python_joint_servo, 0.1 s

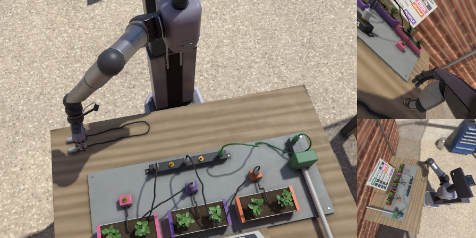R joints 123 29 -55 103 114 -58 -132, 360 -517 929, 12 0 -99, 97 -22 12, 36, tips 13 15 104, 20 64 105, 6 64 105, -8 34 55. Torso joints 831. Base. Camera 997 -300 2263, -42 13 -90, 30 95 0
arm.servo_j([2.141, 0.512, -0.952, 1.789, 1.989, -1.019, -2.311])
arm.gripper.move(0.036)
arm.move_thumb(0.013, 0.015, 0.104)
arm.move_index(0.020, 0.064, 0.105)
arm.move_middle(0.006, 0.064, 0.105)
arm.move_ring(-0.008, 0.034, 0.055)
torso.move(0.831)
base.move(0.000, 0.000, 0.000)

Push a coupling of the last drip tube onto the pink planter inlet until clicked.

arm.servo_j([2.028, 0.548, -0.967, 1.702, 2.053, -0.981, -2.494])
arm.move_index(0.019, 0.064, 0.106)
arm.move_middle(0.006, 0.063, 0.105)
